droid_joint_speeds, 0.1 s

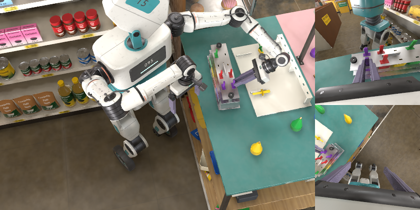R joints 122 10 -89 90 -58 96 -99, 373 14 367, 0 0 -100, 0 -100 0, 128. L joints 80 65 -99 63 135 -105 52, 364 379 135, -45 -64 -62, -82 57 1, 17. Torso joints 375. Base. Camera 964 -540 1728, -42 29 -86, 64 76 -6

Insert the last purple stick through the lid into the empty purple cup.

[0.00, 0.00, 0.00, 0.00, 0.00, 0.00, 0.00, 0.00, 0.00, 0.00, 0.00, 0.00, 0.00, 0.00, 0.00, 0.77, 0.000, 0.000, 0.000, 0.00]
